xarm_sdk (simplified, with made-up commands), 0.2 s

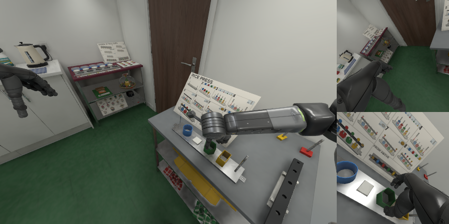R 445 -254 74, -1 0 -100, 57 -82 0, 61, tips 15 9 124, 24 85 125, 6 85 125, -10 40 66, -22 40 59. L 473 370 324, 0 0 -100, -100 0 0, 96, tips 15 12 123, 21 -106 124, 4 -106 125, -13 -107 122, -28 -104 102. Base. Head -6 33. Camera 135 -8 526, 78 -8 -62, -10 -100 1
right.set_servo_cartesian([444.5, -254.4, 74.0, -179.9, 0.4, 34.6])
right.set_gripper_position(541)
right.move_thumb(14.6, 8.9, 124.3)
right.move_index(24.1, 85.1, 125.4)
right.move_middle(6.4, 85.0, 125.4)
right.move_ring(-9.8, 40.1, 66.1)
right.move_little(-21.5, 39.6, 59.3)
left.set_servo_cartesian([472.5, 370.2, 324.2, 179.9, -0.1, -90.0])
left.set_gripper_position(850)
left.move_thumb(15.1, 12.0, 123.1)
left.move_index(21.1, -105.7, 124.2)
left.move_middle(4.0, -106.2, 125.3)
left.move_ring(-12.5, -106.9, 121.5)
left.move_little(-28.1, -104.4, 102.2)
base.move(0.0, 0.0, 0.0)
head.move(-5.6, 32.5)

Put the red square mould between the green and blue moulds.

right.set_servo_cartesian([444.1, -254.7, 107.5, -179.8, 0.5, 34.7])
right.set_gripper_position(561)
right.move_thumb(14.6, 7.7, 124.3)
right.move_index(24.1, 86.5, 125.3)
right.move_middle(6.4, 86.4, 125.4)
right.move_ring(-9.8, 40.1, 65.9)
right.move_little(-21.3, 39.5, 59.0)
left.set_servo_cartesian([472.2, 370.2, 323.8, 180.0, -0.1, -90.0])
base.move(0.0, -0.2, 0.0)
